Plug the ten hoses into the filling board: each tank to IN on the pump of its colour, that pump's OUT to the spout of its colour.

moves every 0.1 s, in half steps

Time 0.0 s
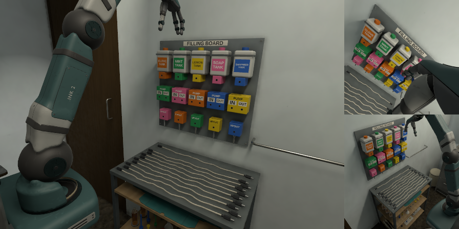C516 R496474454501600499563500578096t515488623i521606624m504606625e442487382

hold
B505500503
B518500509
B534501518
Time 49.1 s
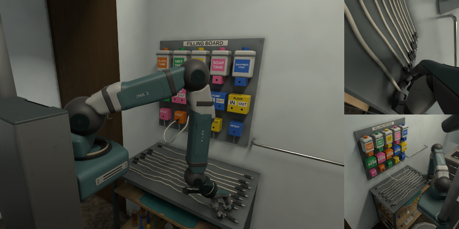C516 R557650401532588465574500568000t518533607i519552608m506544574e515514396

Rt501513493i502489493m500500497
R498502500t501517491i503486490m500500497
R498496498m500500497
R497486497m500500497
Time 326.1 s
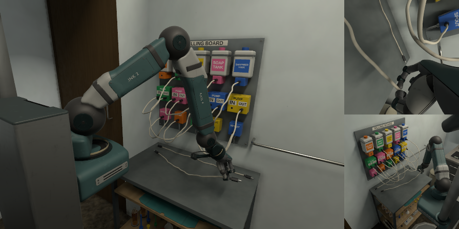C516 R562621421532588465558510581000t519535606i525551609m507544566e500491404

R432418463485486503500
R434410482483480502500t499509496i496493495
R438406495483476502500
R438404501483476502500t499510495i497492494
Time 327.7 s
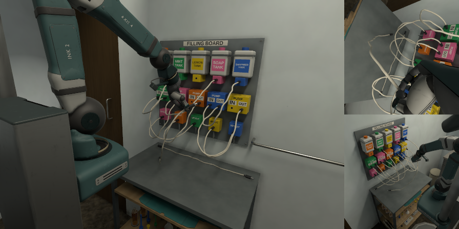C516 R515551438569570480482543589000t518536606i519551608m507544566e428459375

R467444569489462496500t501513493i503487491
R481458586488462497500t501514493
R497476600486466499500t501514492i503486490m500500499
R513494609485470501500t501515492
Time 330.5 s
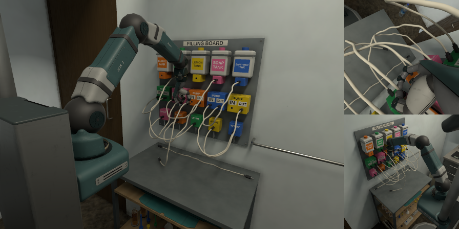C516 R522563505563577488435560546000t519535606i524551609m507545563e465479428

hold
hold
hold
hold
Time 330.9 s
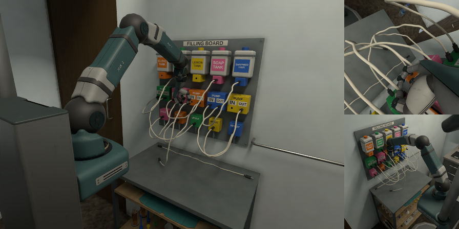C516 R522563505563577488435560546000t519535606i524551609m507545563e465479428

hold
hold
hold
hold
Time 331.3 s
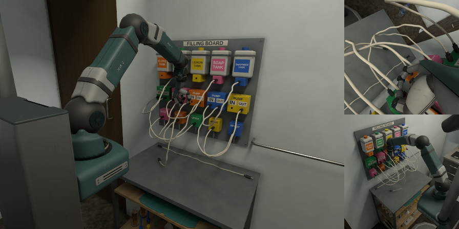C516 R522563505563577488435560546000t519535606i524551609m507545563e465479428

hold
hold
hold
hold
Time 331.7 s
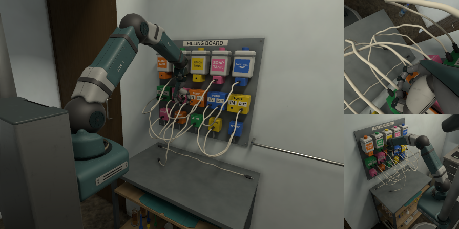C516 R522563505563577488435560546000t519535606i524551609m507545563e465479428

hold
hold
hold
hold
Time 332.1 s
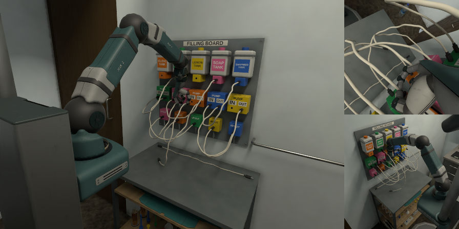C516 R522563505563577488435560546000t519535606i524551609m507545563e465479428

hold
R505500505511504494500
R509500508523508489500
R507500508521508490500
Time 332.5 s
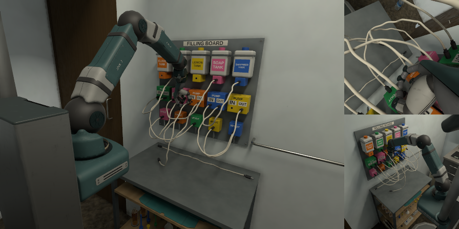C516 R523563506565575492438559552000t519535606i524551609m507545563e464477426

R503500505t499509496i497492495
R505500507i496493495
R504500509i499492494
R506500510t500508496i502492495
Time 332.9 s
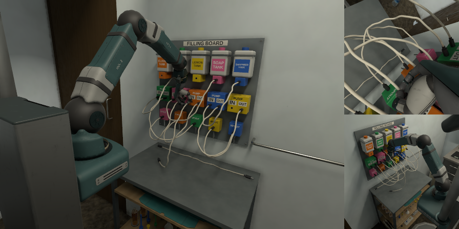C516 R524563507567574494440558555000t518536606i519551608m507545563e464476426

R508500512t500509495i502491494
Rt500511494i502490493
Rt500512494i502489492
Rt501514493i503487491
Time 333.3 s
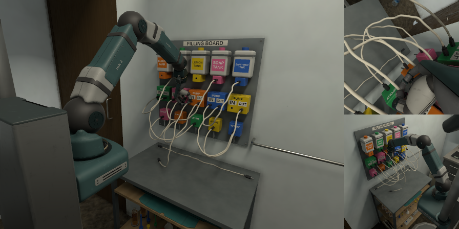C516 R524563507567574494440558555000t519536606i520551608m507545563e464477427

Rt501515492i503486490
Rt501517491i503485489
R502498502
R499498496
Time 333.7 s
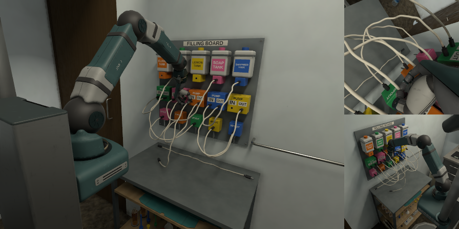C516 R524563507567574494441558556000t519536606i519551608m507545563e464477427

R495500493
R494500490t501516491
Rt501512494i503488492
Rt500508496i502492495m500500499
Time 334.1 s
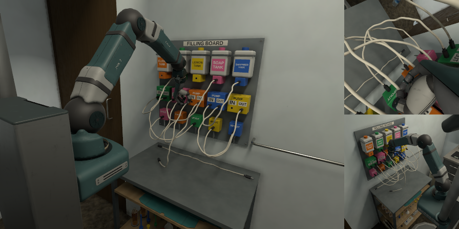C516 R523563506567574494440558555000t518536606i519551608m507545563e463476425

hold
Rt500508496
R500500498498500502500
R501502496493498505500m500500501
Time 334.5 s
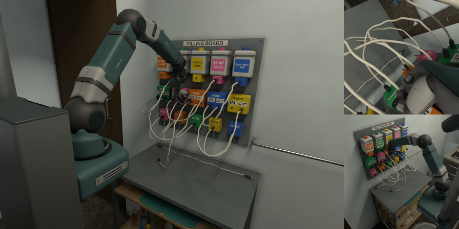C516 R523563506566575493440558555000t518536606i519551608m507545562e463476425

R501506496486498507500
R500508498483498511500
R500508498483498511500
R502504500
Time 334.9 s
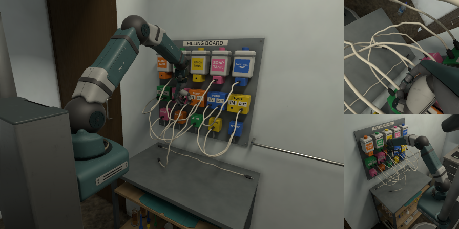C516 R523564505562577485435560547000t518536606i519551608m507545563e466480429

R503502503495500503500
R505500503
R505500507500500500500
R506500510
